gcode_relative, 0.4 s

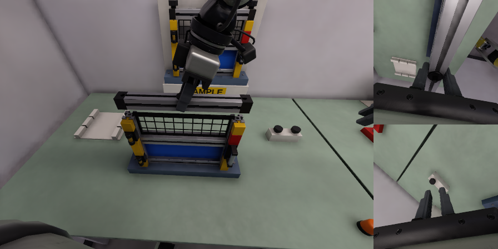R 488 -341 243, 40 0 -92, -87 32 -38, 17. L 375 99 289, -8 33 -94, -98 -21 1, 30. Base. Head 15 45. Camera 119 21 480, 68 18 -71, 26 -97 0

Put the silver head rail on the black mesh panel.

T2 G91 G1 X0.1 Y0.3 Z-1.7 A0.5 B-0.4 C0.0 S19.5
